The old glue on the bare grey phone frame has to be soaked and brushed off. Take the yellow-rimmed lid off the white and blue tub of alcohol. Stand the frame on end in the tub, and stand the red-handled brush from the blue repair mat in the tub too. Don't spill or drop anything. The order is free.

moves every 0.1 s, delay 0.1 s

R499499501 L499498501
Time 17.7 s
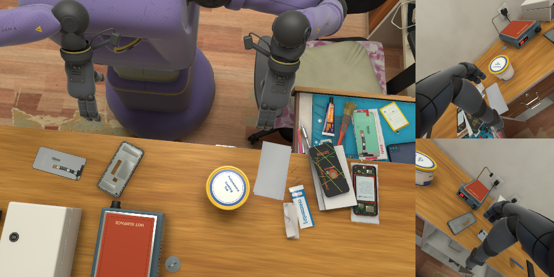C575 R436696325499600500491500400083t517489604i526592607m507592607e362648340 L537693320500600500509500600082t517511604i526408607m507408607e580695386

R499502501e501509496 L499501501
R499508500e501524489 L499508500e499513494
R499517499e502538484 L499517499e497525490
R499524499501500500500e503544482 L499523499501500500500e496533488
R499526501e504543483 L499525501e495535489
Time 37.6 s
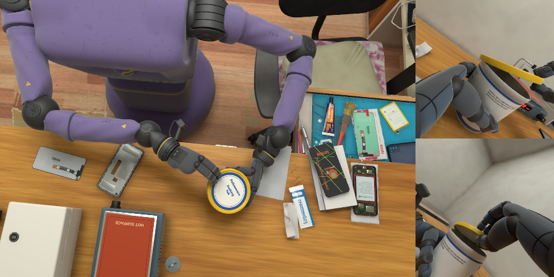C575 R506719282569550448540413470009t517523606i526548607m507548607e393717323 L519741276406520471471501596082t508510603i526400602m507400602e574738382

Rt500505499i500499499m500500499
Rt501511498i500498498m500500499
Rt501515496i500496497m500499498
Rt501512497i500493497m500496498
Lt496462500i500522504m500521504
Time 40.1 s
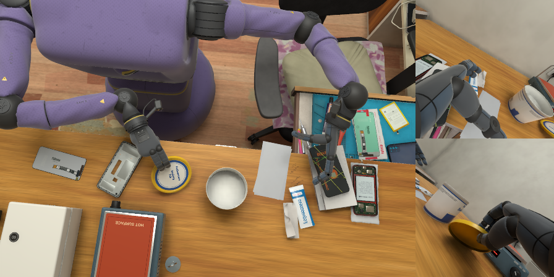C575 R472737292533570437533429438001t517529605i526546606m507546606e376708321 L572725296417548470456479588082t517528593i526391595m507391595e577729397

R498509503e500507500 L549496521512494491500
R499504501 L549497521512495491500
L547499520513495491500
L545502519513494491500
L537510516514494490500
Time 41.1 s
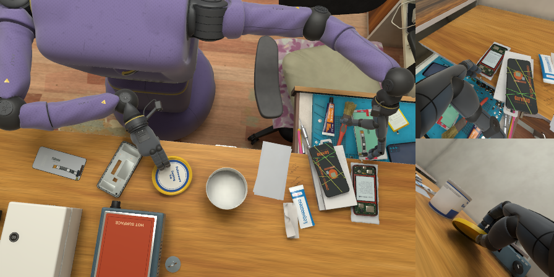C575 R472739293533571437533429438004t517527606i526546606m507546606e376710321 L610740312446583489428461558082t517528593i526391595m507391595e580719393

L508533504514493490500e501493498
L508533504514493490500e502490495
L508531504514494490500
L507528503513495491500
L506523503510495492500
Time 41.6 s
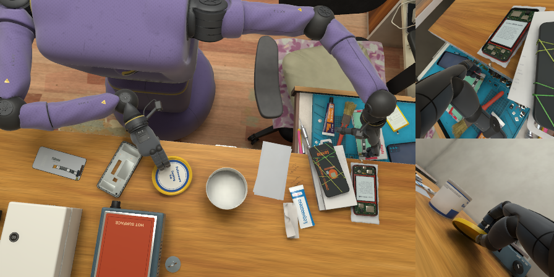C575 R472739293533571437533429437004t517527606i526546606m507546606e376710321 L615758313462592506416463539082t517528593i526391595m507391595e581715390

L505518503508496494500
L503510502505498496500
L500502501
hold
hold
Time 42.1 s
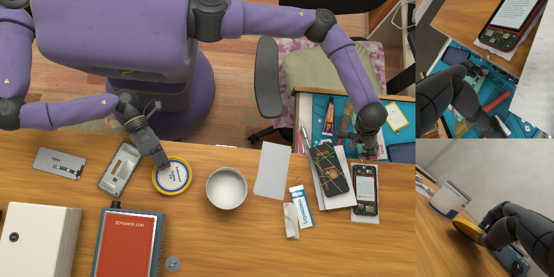C575 R472739293533571437533429437004t517527606i526546606m507546606e376710321 L617764314468594512412465533082t517528593i526391595m507391595e581714388

R499501501m500497499 L499498501
R499504501t500505499i500497499m500499500
R499508502t500499500i500501500m500501500
R498511502t500498500i500503500m500503500
R498511502t500497500i500504500m500504500
R498510502t500497499i500509500m500509500
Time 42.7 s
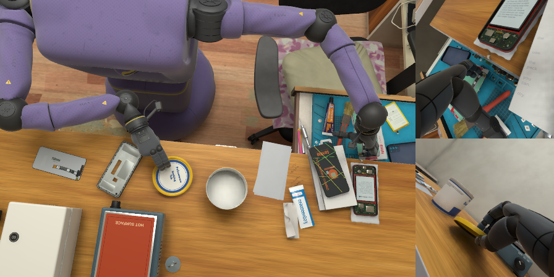C575 R471743294533571438533429437010t517523606i526549606m507549606e376713321 L617764314468594512412465533082t517528593i526391595m507391595e581714388

R499508502i500509500m500509500e502503501
R499505502i500506500
R497500505t500501500i500501500m500501500
R495499508t500503500
R494496511
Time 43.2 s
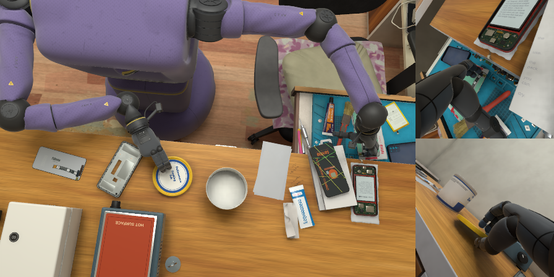C575 R471747295533571438533430437021t517521605i526557606m507557606e376714321 L617764314468594512412465533082t517528593i526391595m507391595e581714388

R493493514
R491486516
R491479516e495488499
R492477516e496486499
R493481514e497489499
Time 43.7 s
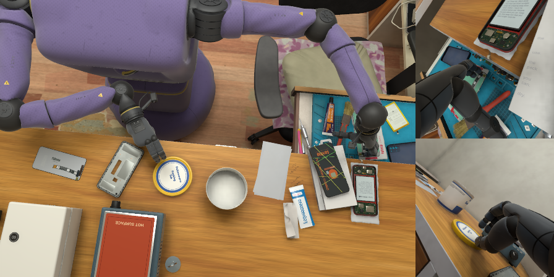C575 R467741302533571438533430437018t517524605i526557606m507557606e373710321 L617764314468594512412465533082t517528593i526391595m507391595e581714388

R495489508
hold
R499498501
hold
R499498501t500493500i500507500m500507500
R495494500503497503500t500481500i500519500m500519500
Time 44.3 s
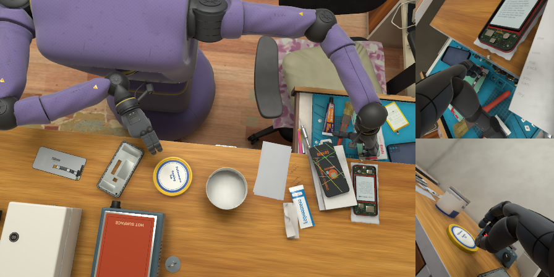C575 R465737305533571438533430437021t517522605i526558606m507558606e373709321 L617764314468594512412465533082t517528593i526391595m507391595e581714388

R491490499506493506500t500471500i500529500m500529500
R488487499508491509500t500474499i500527500m500527500
R487487498510490510500t500482498
R486489498510489511500e473471507
R486492499510488511500e476470509
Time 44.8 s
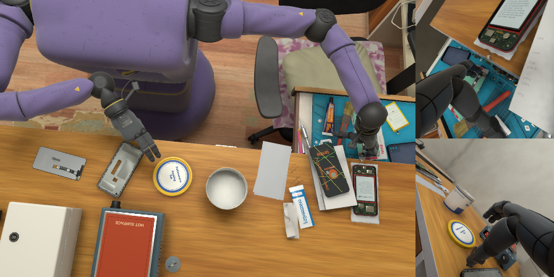C575 R460732304529584455554447435083t517490604i526591607m507591607e360697323 L617764314468594512412465533082t517528593i526391595m507391595e581714388

R486494499511488511500i500501500m500501500
R486496498511489511500
R486500498511489511500
R486503499511488511500
R486505499511489511500
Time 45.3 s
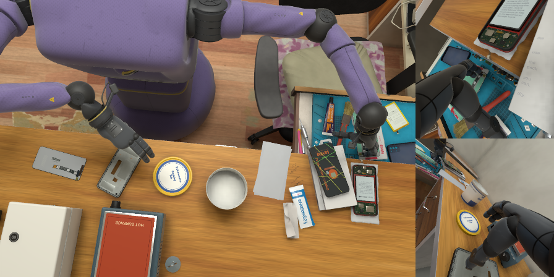C575 R452732303517596478576473441083t517489604i526592607m507592607e352683328 L617764314468594512412465533082t517528593i526391595m507391595e581714388

R487507498511489511500
R487510498510490510500
R488511499509491509500
R490510500507492507500
R493508501506493506500
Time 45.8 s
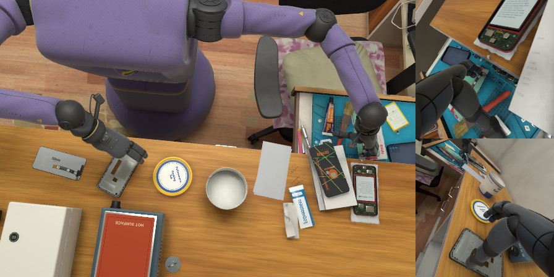C575 R446738303503600497588496452083t517489604i526592607m507592607e352680329 L617764314468594512412465533082t517528593i526391595m507391595e581714388

R496504501
hold
hold
R499506502e502501499
R499514503
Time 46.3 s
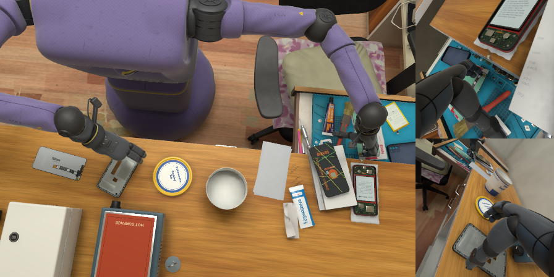C575 R445740303500600500589500455083t517489604i526592607m507592607e352681329 L617764314468594512412465533082t517528593i526391595m507391595e581714388

R499519503500499500500
R498520502
R498518502
R499515502
R500512501
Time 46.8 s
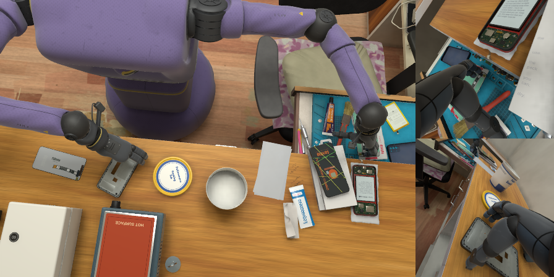C575 R444750303500600500590500456083t517489604i526592607m507592607e352686327 L617764314468594512412465533082t517528593i526391595m507391595e581714388

R499508501
hold
R499503501
R499503501
hold
Rt500509502i500495500m500495500
R499502501
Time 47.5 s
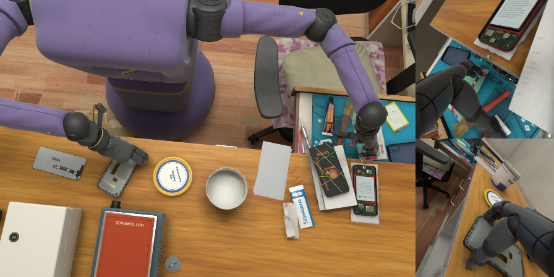C575 R445752303501600499590499456083t517489604i526592606m507592606e352688327 L617764314468594512412465533082t517528593i526391595m507391595e581714388

Rt500509501i500494500m500494500
Rt500507501i500494501m500494501
R498502502t500507501i500494501m500494501
Rt500507501i500494501m500494501
Ri500494500m500494500
